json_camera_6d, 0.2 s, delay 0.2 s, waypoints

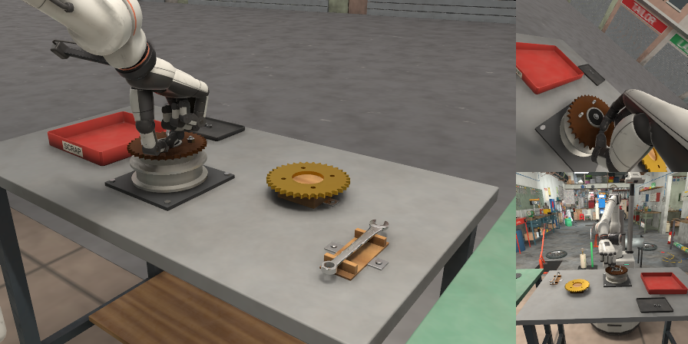R -164 -39 932, 3 90 43, 44 -40 80, 0, tips 25 51 154, 26 80 157, 9 64 89, -14 61 79, -31 59 72. Base. Camera 409, -1 -92 -39
{"arm": {"position": [-0.164, -0.039, 0.932], "rotation": [-0.896, -0.165, 0.413, 0.443, -0.401, 0.801], "gripper": 0.000, "thumb": [0.025, 0.051, 0.154], "index": [0.026, 0.080, 0.157], "middle": [0.009, 0.064, 0.089], "ring": [-0.014, 0.061, 0.079], "little": [-0.031, 0.059, 0.072]}, "base": [0.000, 0.000, 0.000]}

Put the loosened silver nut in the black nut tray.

{"arm": {"position": [-0.164, -0.040, 0.934], "rotation": [-0.996, 0.042, -0.077, -0.087, -0.435, 0.896], "gripper": 0.001, "thumb": [0.026, 0.055, 0.152], "index": [0.027, 0.076, 0.155], "middle": [0.009, 0.063, 0.089], "ring": [-0.014, 0.060, 0.080], "little": [-0.030, 0.058, 0.073]}, "base": [0.000, 0.000, 0.000]}
